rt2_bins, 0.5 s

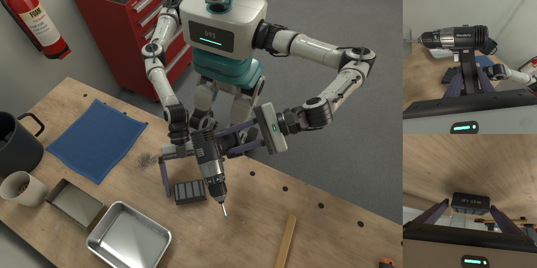R 696 207 32, 60 48 -65, -62 78 0, 128. L 587 271 222, 54 -75 -37, -53 -65 54, 42. Camera 883 420 804, -44 -31 -84, -49 87 -7

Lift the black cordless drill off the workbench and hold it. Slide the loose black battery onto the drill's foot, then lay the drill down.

0 131 130 124 128 128 128 80 128 128 128 128 128 128 192
